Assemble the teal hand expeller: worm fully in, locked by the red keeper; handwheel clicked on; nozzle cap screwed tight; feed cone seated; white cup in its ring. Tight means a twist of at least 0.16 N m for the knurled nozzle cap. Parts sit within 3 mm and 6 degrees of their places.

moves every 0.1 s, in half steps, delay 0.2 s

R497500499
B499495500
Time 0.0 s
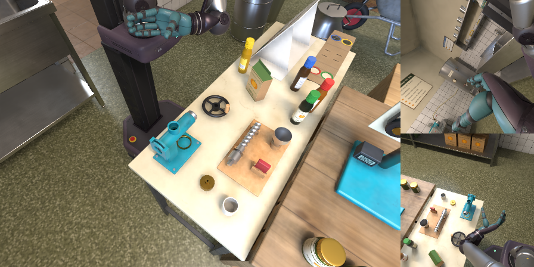C558 R468578381452485413413497548096t515488623i521606624m504606625r487607622l472604602e498524466

B498482500
B496466500
R491500493 B495455499
B495454499
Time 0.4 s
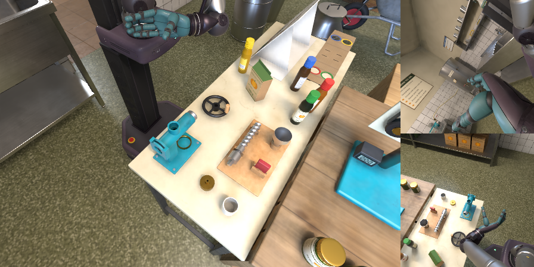C558 R462578374452485413413497548096t515488623i521606624m504606625r487607622l472604602e494524460

B496462499
B498478500
hold
hold
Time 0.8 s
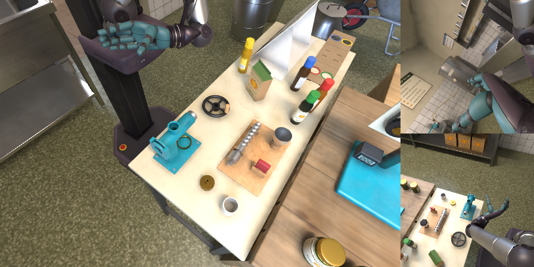C558 R452578363452486413413497549096t515488623i521606624m504606625r487607622l472604602e483524448

hold
hold
hold
hold
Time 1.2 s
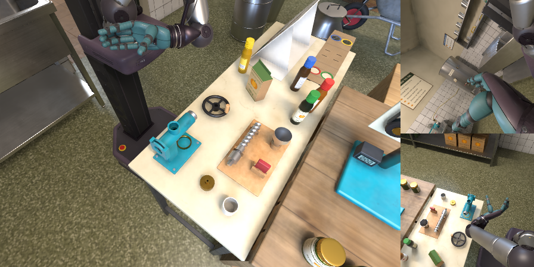C558 R453578364452485413413497549096t515488623i521606624m504606625r487607622l472604602e484524449

hold
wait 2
Ri501500500r500492501l500499501
Ri502500500m501500500r500462496l502480507
Rm502500500r502438471l505448498
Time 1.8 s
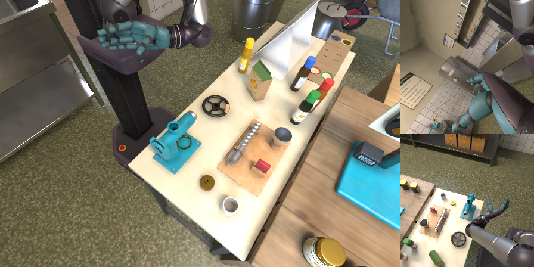C558 R453578364452485413413497549096t515488623i522605624m504606625r487600622l472603603e483524449

Rm502500500r503448450l507438471
Ri501500500r503476452l505461452
Rl502488465
Rl500501484
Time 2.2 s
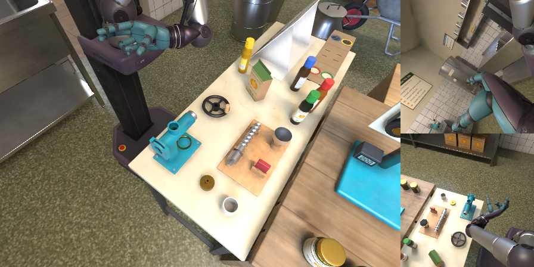C558 R453578364452485413413497549096t515488623i523605624m506606625r490540575l479538577e483524449

hold
R509506496504494509500t500511501i500485501m500488500r500500499l500501497
R533516491510480524500t500512501
R556526484516470539500t500513501i500488500m500488500
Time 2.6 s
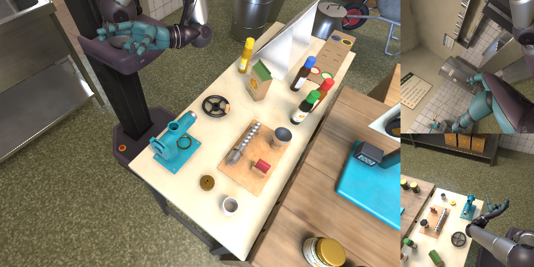C558 R454578364454485412412494547088t515494624i524596626m506599625r490540566l478539560e484524449

R568532481519464546500t500512500i500489500m500488500
R570534481520462550500t500512500i500488500m500488500
R570536481520460550500t500511500i500488500m500488500
R569536479520460550500t500511500i500495500m500489500
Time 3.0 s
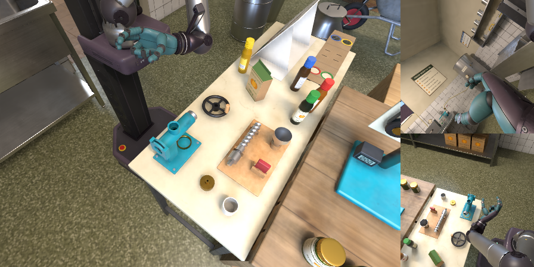C558 R465583361474485405409469529061t515508624i524582626m506586625r490540566l478539560e492532452

R571534478520460550500t500503500i500496500m500495500
R570534476520462550500t500503500m500496500
R571536478520460550500t500499500i500499500m500499500
R568536477520460550500t500507499i500496499m500495499r500500499l501500499
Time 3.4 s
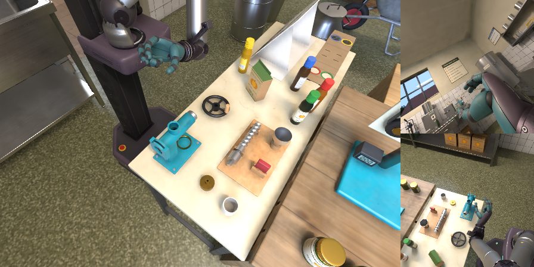C558 R479589357501493400419441504045t515516625i524575626m506576625r490540566l478539560e498539455

R570536476520460550500t500503500i500499500m500499500r499500500l501500500
R569536474520462550500t500507499i500497499m500497499r500500499l500500499e513522510
R569536474520462550500t500499500i500502500m500502500r500500501l500499500
R569538474520460550500
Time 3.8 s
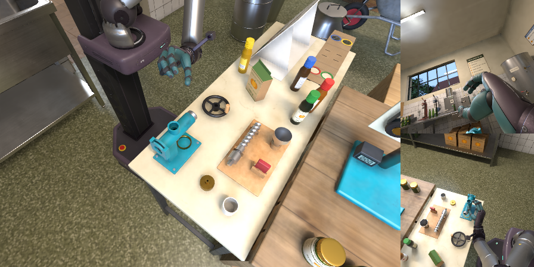C558 R494597352526510404446419477036t515521624i524572625m506573625r490540565l479539559e501544456

R571540474520460550500
R571542472520460550500
R571544472520460550500l500501500
R571544472520460550500
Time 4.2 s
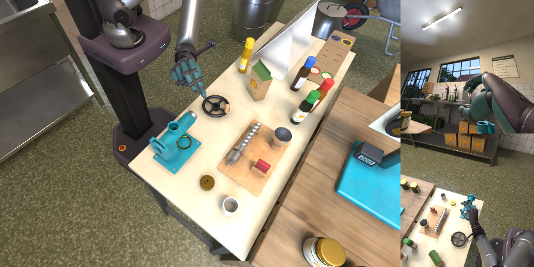C558 R507605348541531414479412458041t515519624i524575625m506575625r490540566l479538560e503546455

R571546472520460550500
R572548471520462550500
R572552469520462550500
R573552466520460550500
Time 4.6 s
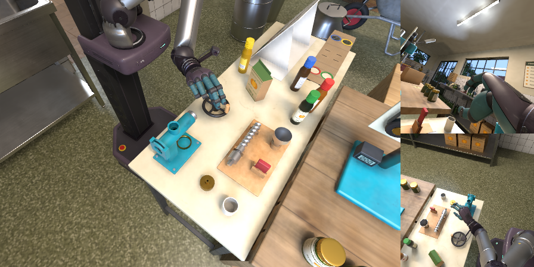C558 R519613345546551427512416448041t515519624i524575625m506575625r490540566l478539560e504545450

R571556467520460550500
R572558465520460550500e501488437
R573562466520462550500
R559550470516468541500
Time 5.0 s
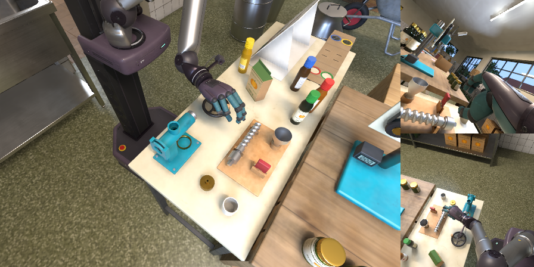C558 R533626339541575447552434446041t515519624i524575625m506575625r490540566l478539560e504542440

R535528480510480524500
hold
R501498497
hold
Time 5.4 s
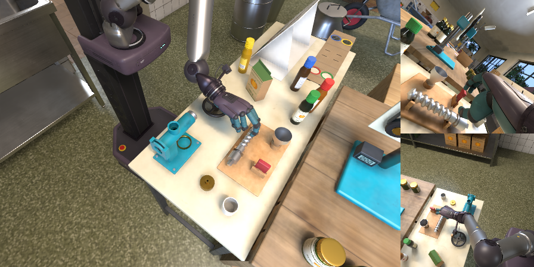C558 R539632337534583456567446449041t515519624i524575625m506575625r490540566l478539560e504542432

hold
R497498499500500500500
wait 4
R496498500
hold
hold
R499524498
R503548497
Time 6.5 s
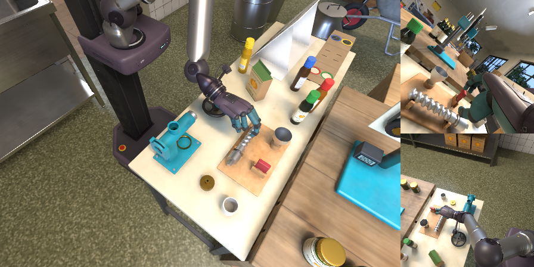C558 R539631337534583456567446449041t515519624i524575625m506575625r490540566l478539560e504541432

R504568494
R506570493e542568485
R503566492
R503562492t500505500i500496500m500496500
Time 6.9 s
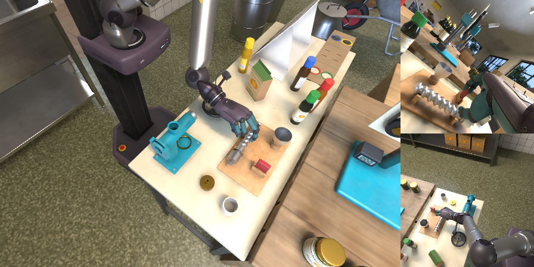C558 R540642336534583456567446449041t515519624i524575625m506575625r490540566l478539560e509549430

R501552493
R500540496i500496500m500496500
R499522498t500499500i500496500m500496500
Rt500498500i500496500m500496500
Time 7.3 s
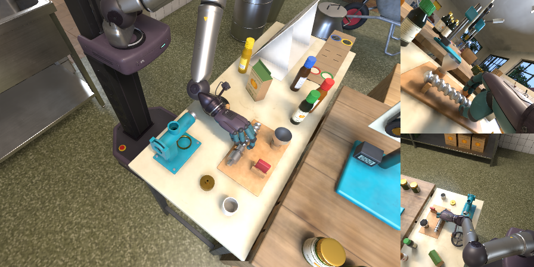C558 R541650335534583456567446449033t515523624i524571625m506571625r490540566l478539560e514558428

Ri500496500m500496500
Ri500496500m500496500
Ri500496500m500496500
Ri500496500m500496500
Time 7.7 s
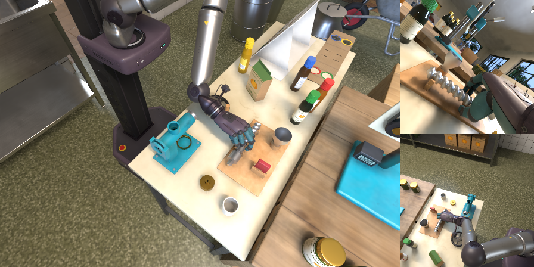C558 R541652335535583456567446449029t515521624i524565625m506566625r490540566l478539560e514560427

Rt500501500i500501500m501500500
Rt501510499i499497499m500497499r500500498l500500499
Rt502522495i499492497m500492496r500500497l501500497
Rt503531489i498485495m499486493r500500497
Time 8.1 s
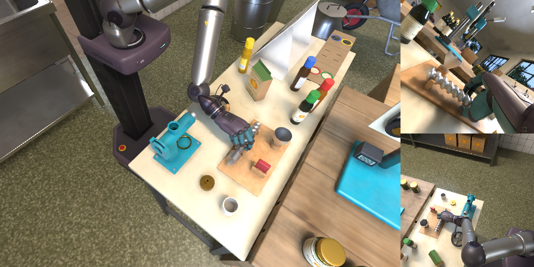C558 R541652335534583456567446449026t515524624i523564625m506564625r490540566l478539559e514560427

Rt503530488i498485494m499485493r500500497l501501497
R497494499t503531488i498483494m499483493r500500497
R497482499r500500497l500500498
R497468499r500500497l500500498
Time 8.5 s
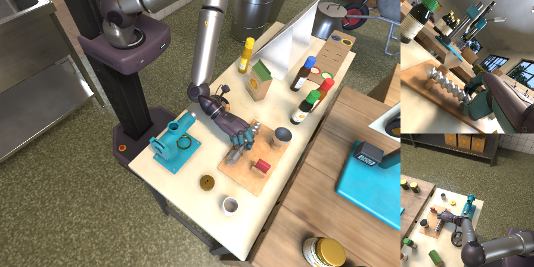C558 R541652335534583456567446449020t516527624i524562624m507563624r490540561l479540555e514560427

R498454501t503532487m499485493l500500498
R498450501i497486495r500501497l500501498
R496460501
hold
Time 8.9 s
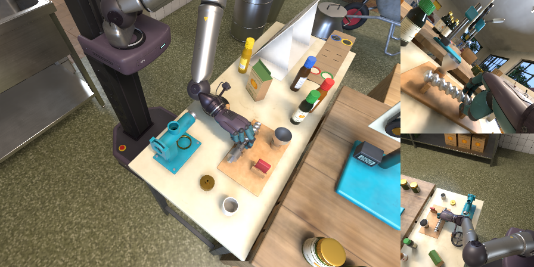C558 R541647335534583456567446450020t515526624i524561625m507562624r490540559l479540553e512555428

R496488501t503534487r500501499l500501498
hold
hold
Rt504534486m498486494r499501499
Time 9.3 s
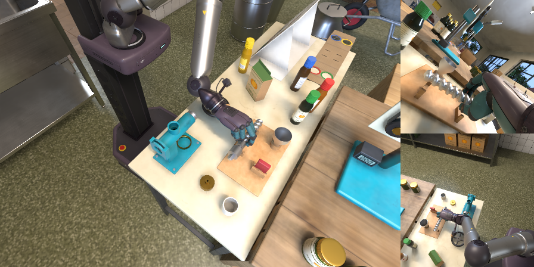C558 R541644335534583456567446449020t515526624i524561625m507562624r490541557l478542551e511553428

R484478487e495492493
R459452463
R434428438502502499500
R419418423
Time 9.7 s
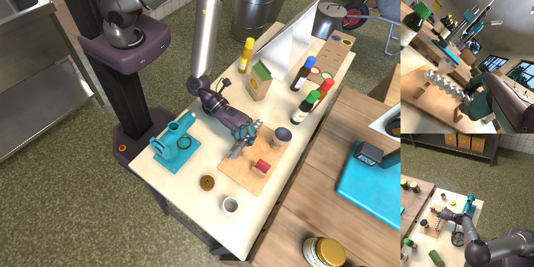C558 R538640331534583456567446450020t515526624i523561625m505562624r490542556l478542551e510551427

R413422418
R408434416e457464425
R403446414e464482422
R398460414501500497500
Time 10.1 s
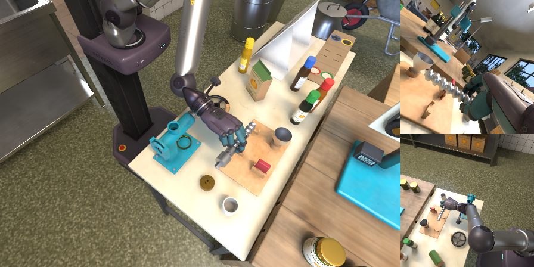C558 R524629317534583456567446449020t515526624i523561625m505562624r490542556l478542551e503542416

R395474415
R389488417
R386498421502500499500e467528397
R385504423
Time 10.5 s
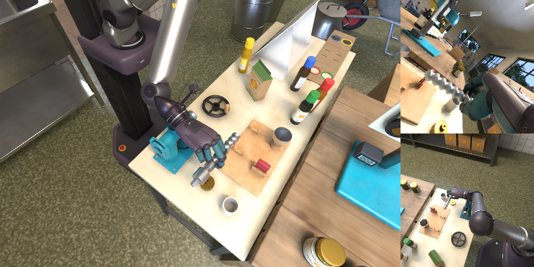C558 R506625303535583457566445449020t515526624i523561625m505562624r490542556l478542551e497542400

R381510429504500499500
R379510434503500497500
R375508442e445538406
R373502447503500497500
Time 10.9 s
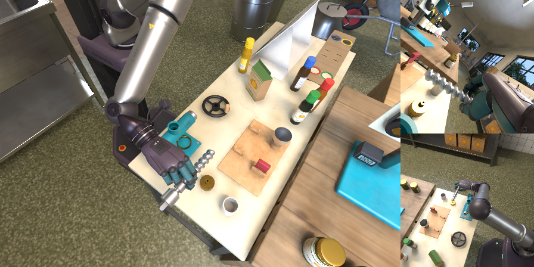C558 R489627291535584458566446448020t515526624i523561625m505562624r490542556l478542551e490547383

R377496461503500497500
R387492476
R402492498503500497500
R419494519503500497500
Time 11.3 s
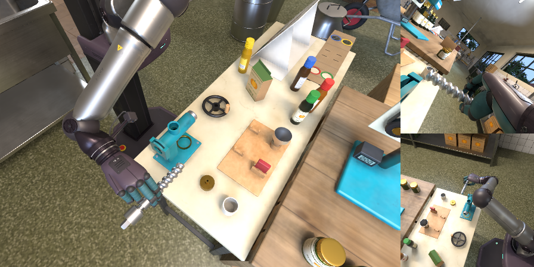C558 R468628283537584459565446447020t515526624i523561625m505562624r490542556l478542551e480552369

R434500539
R447504556504498499500e485502489
R464506555504498499500e493502494
Re497502497
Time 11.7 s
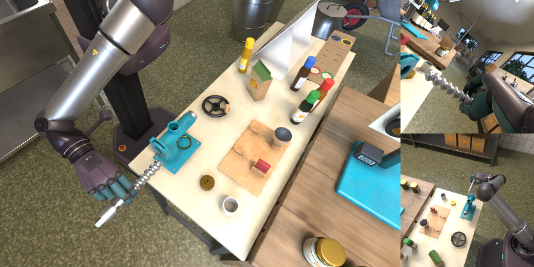C558 R455629289538584461565446447020t515526624i523561625m505562624r490542556l478542551e474552365

R492498518
hold
hold
hold
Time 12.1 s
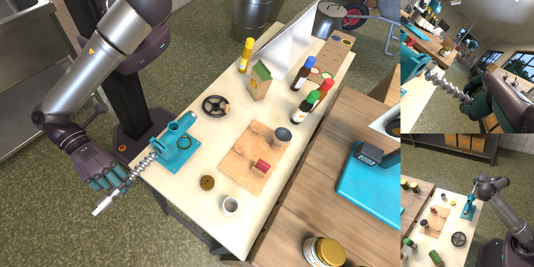C558 R454630292539584462565446446020t515526624i523561625m505562624r490542556l478542551e473553365

hold
R499494503
Rt503534486i498485494m500487495r500501500
hold
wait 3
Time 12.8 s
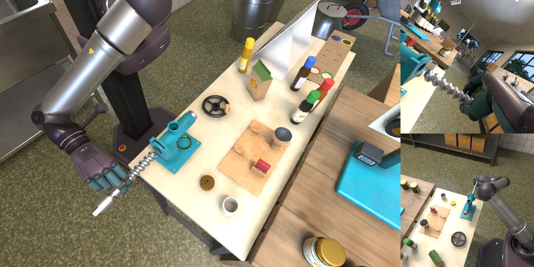C558 R454630292539584462565446446020t514526624i524561625m506562625r490543556l478542551e473553365

R500494506
hold
hold
hold
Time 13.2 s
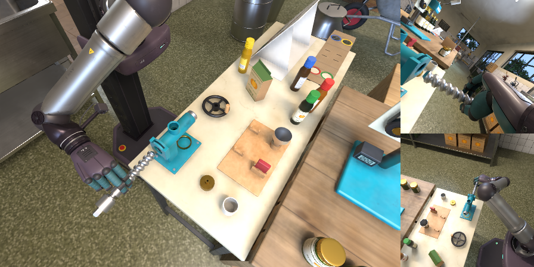C558 R454630292539584462565446446020t514526624i524561625m506562625r490543556l478542551e474553365

hold
R500492506502504499500
R503492507502506499500t506533487m499486494
R507490512
R512492519
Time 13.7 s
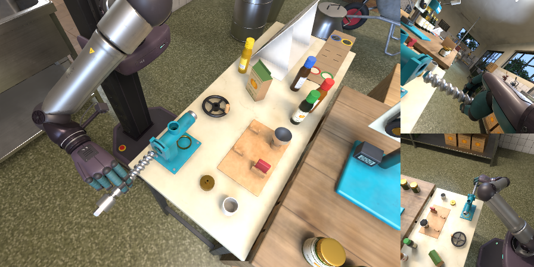C558 R454630293538584462564446445020t514526624i524561625m506562625r490543556l478542551e474552366

R518494529
R526494539
R532494547
R539494553
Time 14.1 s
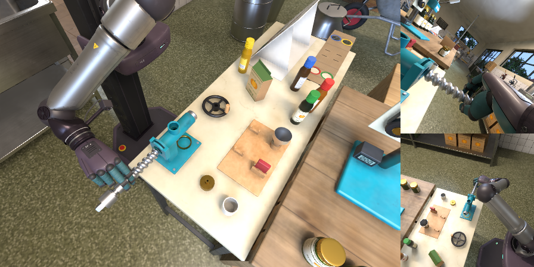C558 R457629297538584461563446444020t515526624i524561625m505562625r490543556l478542551e477550369

R540494557
R541494559e532484543
R541494559e531482544
R539494555
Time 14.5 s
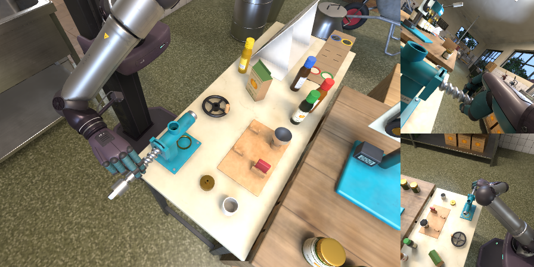C558 R464629306538584461563446444020t515526624i524561625m505562625r490543556l478542551e481546375

R526494539
hold
R501494508
hold
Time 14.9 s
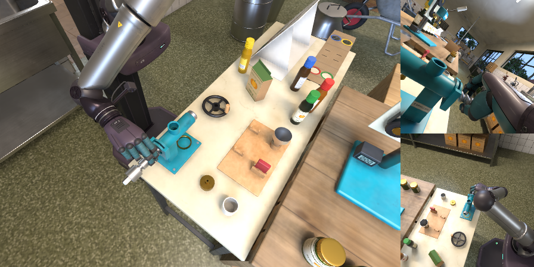C558 R469629312538584461563446444020t515526624i524561625m505562625r490543556l478542551e485544381

Rt506534486i497484494m500486494
hold
R499498503t503518495i498492497m500493497
Rt499500500i501500500m499500500
Rt500498500i501502500m499502500
Rt500497500i500504500m499504500
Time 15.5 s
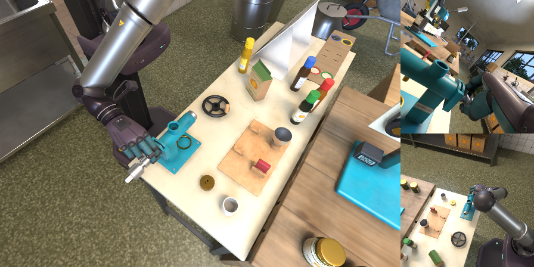C558 R469629312538584461563446444021t515526624i523561625m506562625r490543556l478542551e485544381

Rt500493500i500510500m500510500r500499502l500499501
Rt501494500r500498504l501497503
Rt501498500i500506500m501505500r500499503l500499504
Rt500502500r500499506l500499503
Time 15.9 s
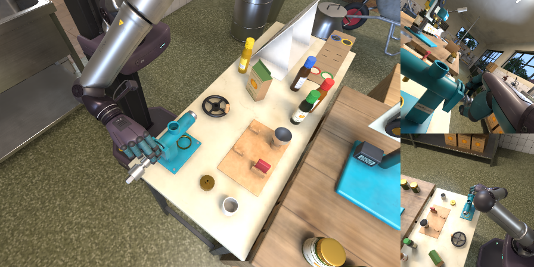C558 R469629313538584461563446444038t514519624i524571625m505572625r490542558l478540552e485543381

R490500491t500498500i499505500m501504500l501499505
R475500471r500499505
R461500451t500498500i500503500m500503500r500500502l501500504
R453498441r500500502l500500501
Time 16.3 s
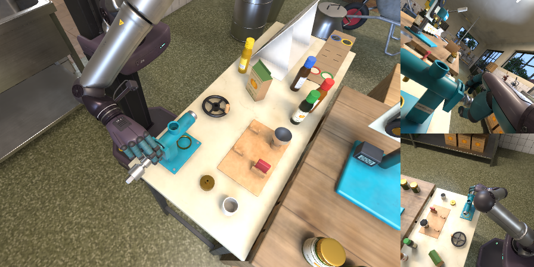C558 R469629312538584461563446444042t515518624i524575625m506575625r490541564l479539557e484544379

R455498447t500506500i500490500m500495500r500500501l500500501
R464498458
R477498475t500505500i500495500m500495500e487516479
Rt500499500i500497500m500495500
